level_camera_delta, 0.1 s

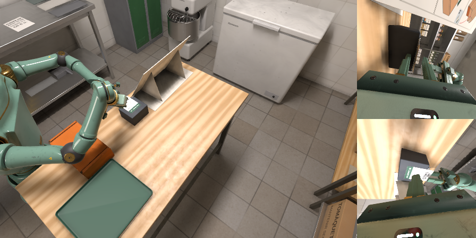R -287 750 623, 5 91 41, -99 0 11, 0. L -319 834 738, 80 -1 -60, -1 -100 0, 30. Base. Camera 911, 0 81 59, 100 0 0

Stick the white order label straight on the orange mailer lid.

R500500500 L501501500500500500470 B500500500
